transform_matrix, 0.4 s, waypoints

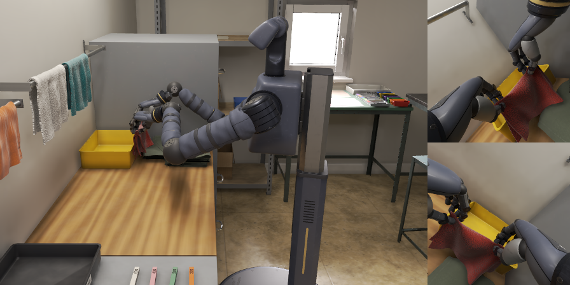R 674 -250 159, 24 17 -96, 92 27 27, 4, tips 16 42 122, 21 60 125, 4 62 126, -12 56 122, -27 57 110. L 644 -128 159, 45 -13 -88, -86 21 -47, 3, tips 18 -43 122, 22 -61 126, 3 -61 126, -13 -54 122, -27 -55 109. Base. Camera -59 1534 731, 20 -92 -33, -98 -22 1
right matrix: -0.302 0.923 0.236 0.674 0.949 0.268 0.165 -0.250 0.089 0.274 -0.957 0.159; gripper: 0.004; thumb: 0.016 0.042 0.122; index: 0.021 0.060 0.125; middle: 0.004 0.062 0.126; ring: -0.012 0.056 0.122; little: -0.027 0.057 0.110
left matrix: -0.247 -0.858 0.451 0.644 -0.969 0.212 -0.126 -0.128 0.012 -0.468 -0.884 0.159; gripper: 0.003; thumb: 0.018 -0.043 0.122; index: 0.022 -0.061 0.126; middle: 0.003 -0.061 0.126; ring: -0.013 -0.054 0.122; little: -0.027 -0.055 0.109
base: 0.000 0.000 0.000

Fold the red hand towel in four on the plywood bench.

right matrix: -0.301 0.923 0.237 0.674 0.949 0.268 0.165 -0.250 0.089 0.275 -0.957 0.159; gripper: 0.000; thumb: 0.018 0.063 0.112; index: 0.020 0.044 0.119; middle: 0.004 0.054 0.122; ring: -0.012 0.055 0.122
left matrix: -0.247 -0.858 0.451 0.644 -0.969 0.212 -0.126 -0.128 0.012 -0.469 -0.883 0.159; gripper: 0.000; thumb: 0.018 -0.063 0.113; index: 0.020 -0.043 0.119; middle: 0.005 -0.052 0.122; ring: -0.012 -0.054 0.122
